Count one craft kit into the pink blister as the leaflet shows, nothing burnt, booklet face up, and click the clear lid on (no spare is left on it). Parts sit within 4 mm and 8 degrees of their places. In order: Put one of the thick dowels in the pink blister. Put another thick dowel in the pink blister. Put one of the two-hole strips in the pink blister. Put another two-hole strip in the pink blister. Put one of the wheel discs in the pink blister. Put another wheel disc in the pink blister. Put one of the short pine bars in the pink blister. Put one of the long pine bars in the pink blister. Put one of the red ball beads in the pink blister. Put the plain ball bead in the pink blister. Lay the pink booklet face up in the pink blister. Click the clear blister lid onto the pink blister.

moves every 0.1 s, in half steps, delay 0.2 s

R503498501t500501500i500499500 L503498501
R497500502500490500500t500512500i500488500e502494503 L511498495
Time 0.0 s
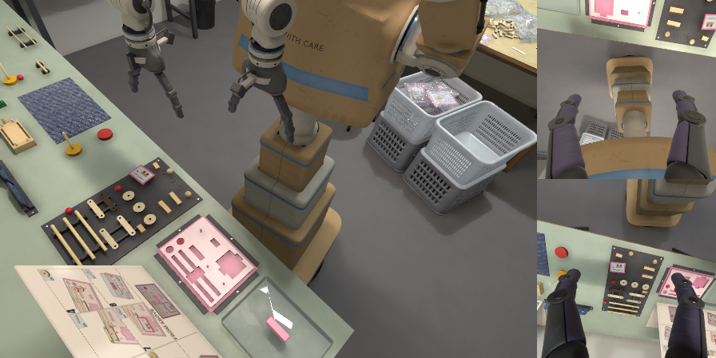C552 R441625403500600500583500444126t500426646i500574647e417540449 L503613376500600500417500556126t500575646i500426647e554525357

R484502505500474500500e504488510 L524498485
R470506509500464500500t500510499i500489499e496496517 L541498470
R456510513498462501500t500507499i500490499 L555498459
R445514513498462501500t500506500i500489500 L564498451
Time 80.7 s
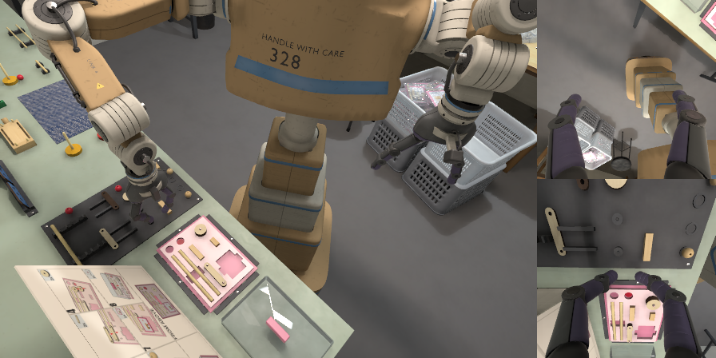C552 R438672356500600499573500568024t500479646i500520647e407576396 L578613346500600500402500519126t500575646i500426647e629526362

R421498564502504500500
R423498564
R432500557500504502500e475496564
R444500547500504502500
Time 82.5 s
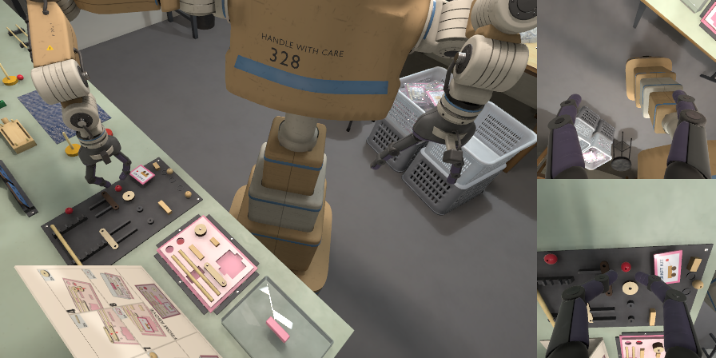C552 R409674379500600500576500564024t500479646i500520647e395576423 L578613346500600500402500519126t500575646i500426647e629526362

hold
R502504502
R502518502
R502526500
R502528500
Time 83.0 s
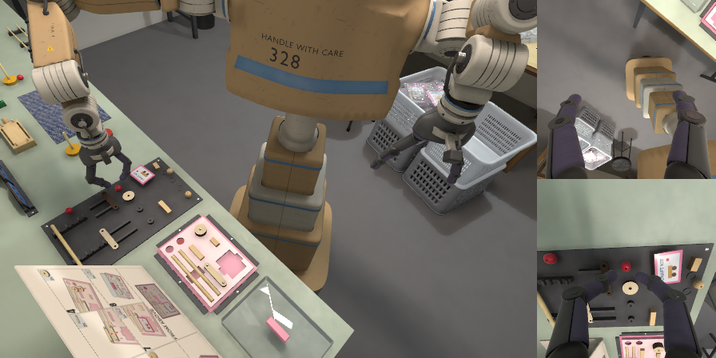C552 R409675379500600500577500564024t500479646i500520647e395576422 L578613346500600500402500519126t500575646i500426647e629526362

R500524502
R502516502
R502506502
hold
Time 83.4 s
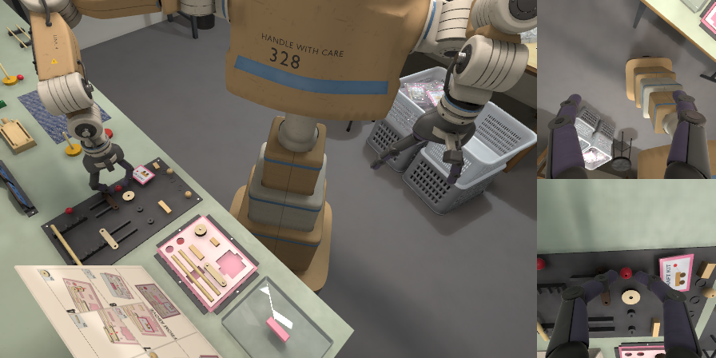C552 R409681379500600500576500564024t500479646i500520647e395578420 L578613346500600500402500519126t500575646i500426647e629526362

hold
hold
hold
R500498502i500501500
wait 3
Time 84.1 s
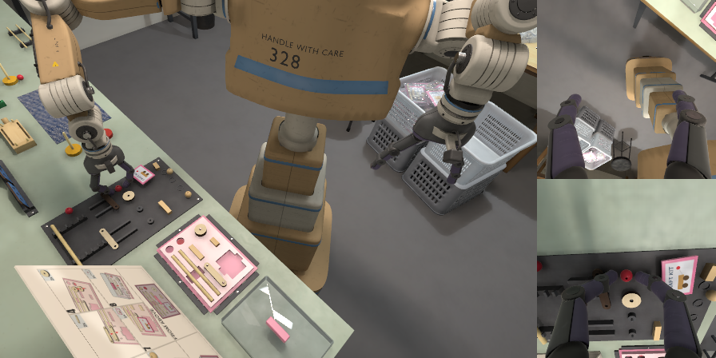C552 R409682379500600500577500564024t500479646i500520646e396579420 L578613346500600500402500519126t500575646i500426647e629526362

R503498504t500504500i500496500
hold
Rt500505500i500496500
Rt500504500i500496500
Rt500504500i500496500
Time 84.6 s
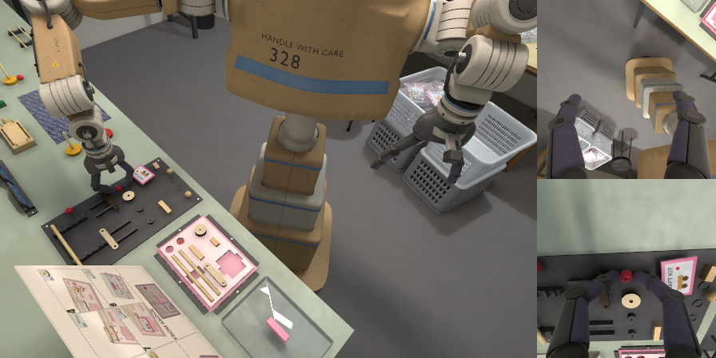C552 R409682379500600500576500564017t500483646i500517646e395579420 L578613346500600500402500519126t500575646i500426647e629526362

Rt500501500i500500501
Rt500503498i500495498
Rt500506497i500490496
Rt500508497i500487495
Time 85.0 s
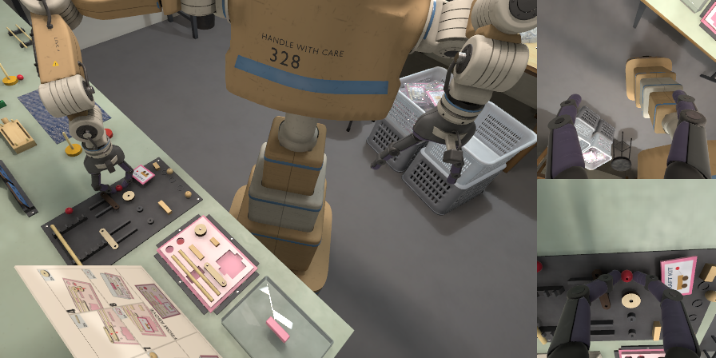C552 R409682379500600500576500564015t500484646i500516647e395579420 L578613346500600500402500519126t500575646i500426647e629526362

hold
Rt500508497
hold
hold
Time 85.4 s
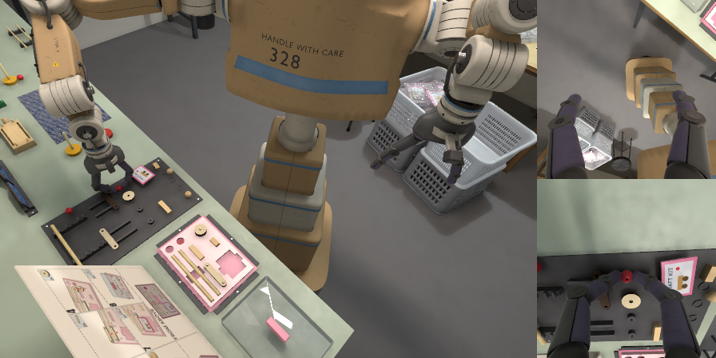C552 R409682379500600500576500564013t500485645i500514646e395579420 L578613346500600500402500519126t500575646i500426647e629526362

R502482502
R504466499
R515452490
R531448477500498502500
R551466462502496502500
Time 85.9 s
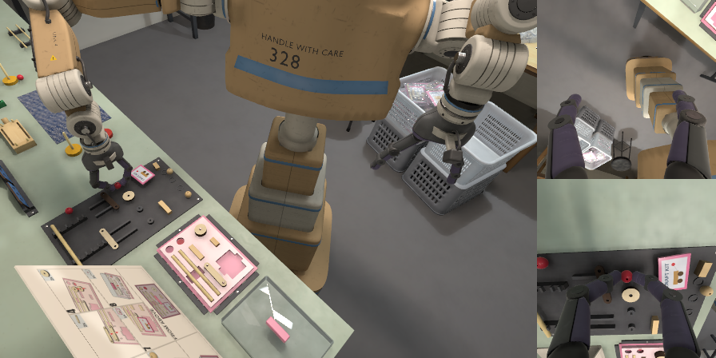C552 R410678378500600499577500564013t500485645i500514646e395578421 L578613346500600500402500519126t500575646i500426647e629526362

R569486447e528490419
R576496442500496500500e535494412
R576496442
R576496442500498500500
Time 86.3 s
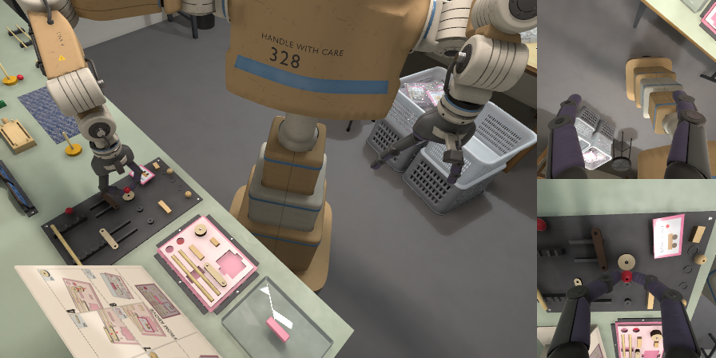C552 R421672369500600500575500566013t500485645i500514646e398575411 L578613346500600500402500519126t500575646i500426647e629526362

R574498442500496500500
R576498442500496498500
R577498444
R576496442500496500500
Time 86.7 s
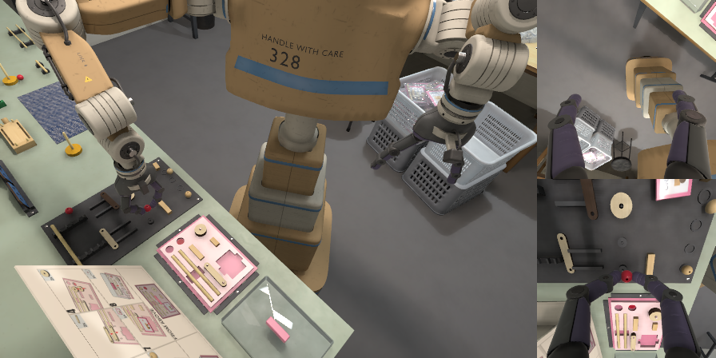C552 R439672354500600501573500568013t500485645i500514646e411576391 L578613346500600500402500519126t500575646i500426647e629526362

R571500447
R558514457498496500500
R540526472
R520526487498498500500
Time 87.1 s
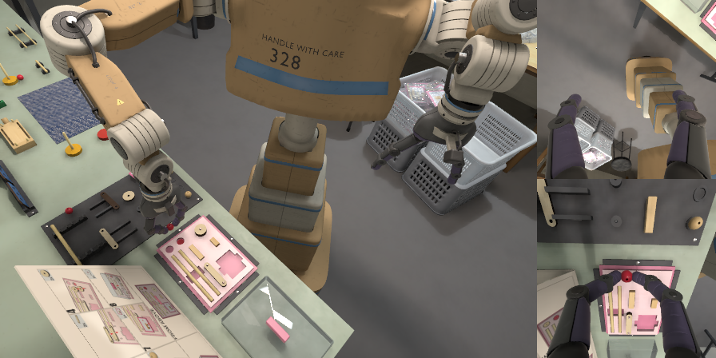C552 R454674342500600501571500570013t500485645i500514646e425578378 L579613345500600500402500519126t500575646i500426647e629526362

R506518497
R500508502
hold
R498498502
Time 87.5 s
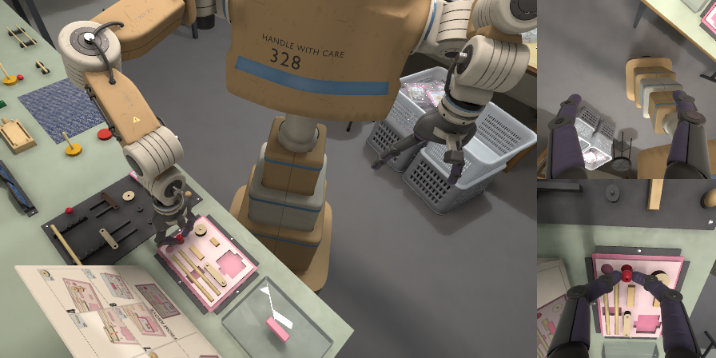C552 R457678340499600501571500571013t500485645i500514646e428581376 L578613346500600500402500519126t500575646i500426647e629526362

hold
R500498502
R501500504
R501504504498500498500
R499506504
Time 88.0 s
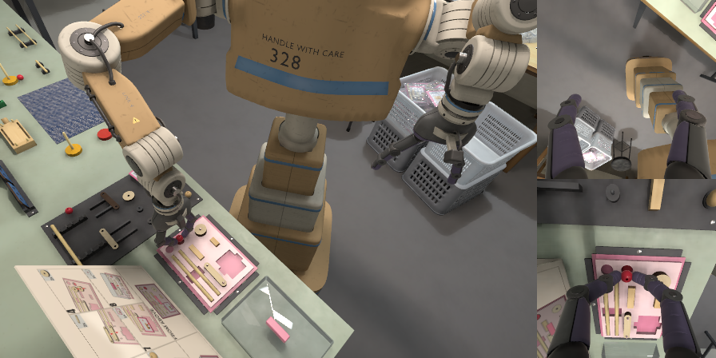C552 R457679340500600500571500571013t500485645i500514646e428581376 L578613346500600500402500519126t500575646i500426647e629526362

R498504502
R500502502
hold
hold
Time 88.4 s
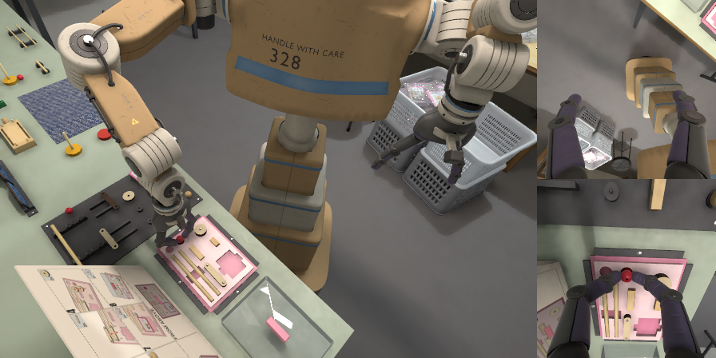C552 R456680340500600499571500571013t500485645i500514646e427582377 L578613346500600500402500519126t500575646i500426647e629526362

hold
Rt500504499i500494498
Rt500499500i500499500
Rt500498500i500502500
Rt500498500i500502500
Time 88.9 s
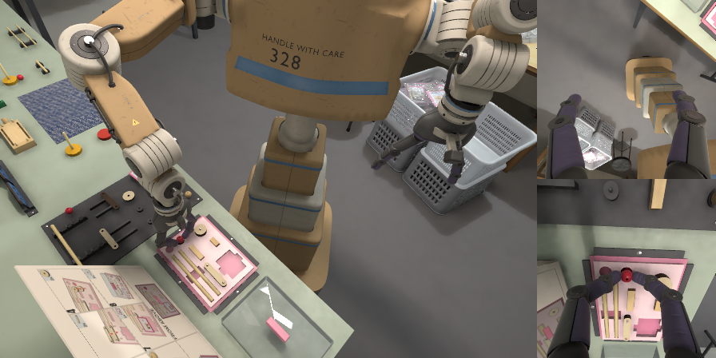C552 R457680341500600499571500571015t500484646i500515646e427582377 L578613346500600500402500519126t500575646i500426647e629526362

hold
Ri500501500
Rt500499500i500501500
Ri500501500
Rt500499500i500501500
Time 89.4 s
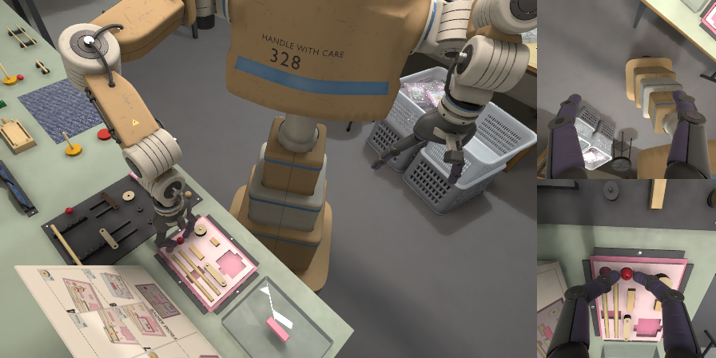C552 R457680341500600499571500571018t500483646i500517646e427582377 L578613346500600500402500519126t500575646i500426647e629526362

Rt500499500i500501500
hold
R500490502t500498500i500502500
R500474502e503478495
R500462516e492474501
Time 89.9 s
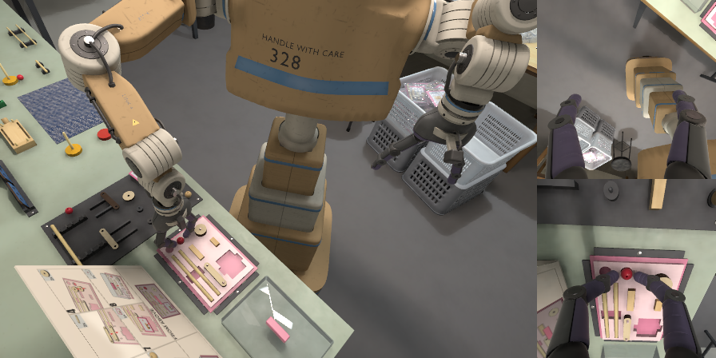C552 R457680340500600499571500571021t500481646i500518646e427582377 L578613346500600500402500519126t500575646i500426647e629526362

R500458538e476472514
R499468563502498500500e463484526
R500482583e460496530
R500494593e464504530
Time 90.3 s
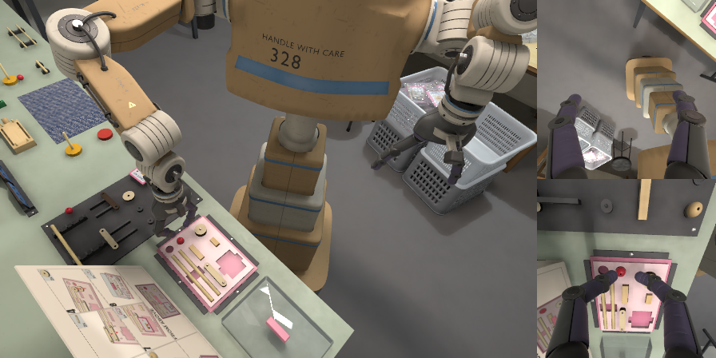C552 R457672348500600499570500571023t500480646i500520646e422576380 L579613346500600500402500519126t500575646i500426647e629526362

R498498595e468502529
R499500591
R501500575
R500502557
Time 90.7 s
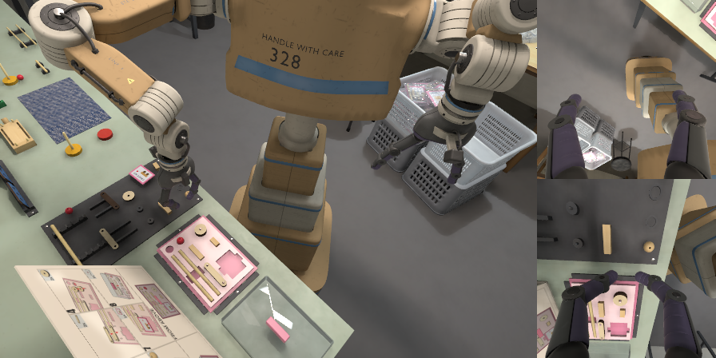C552 R457672368500600499570500571024t500480646i500520646e414577387 L578613346500600500402500519126t500575646i500426647e629526362

R499506535502500502500
R501506518
hold
hold
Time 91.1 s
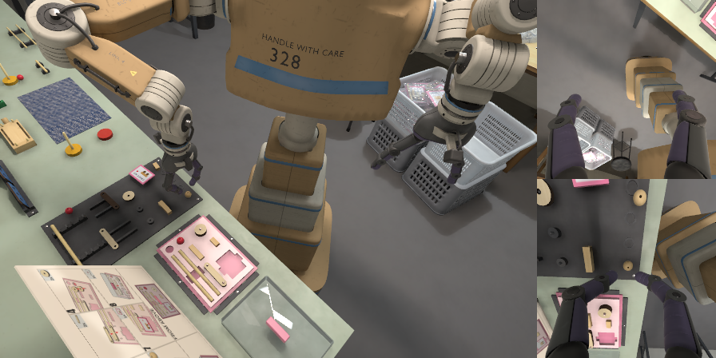C552 R456673376500600500570500571024t500480646i500520646e412579389 L578613346500600500402500519126t500575646i500426647e629526362

hold
R502512502
R502526502
R502532502
R502530502
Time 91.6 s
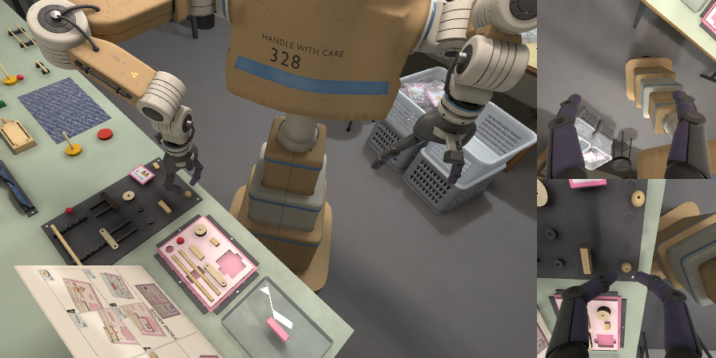C552 R457675376500600500570500571024t500480646i500520646e412579389 L578613346500600500402500519126t500575646i500426647e629526362

R502522502498500498500
R500512502
hold
hold
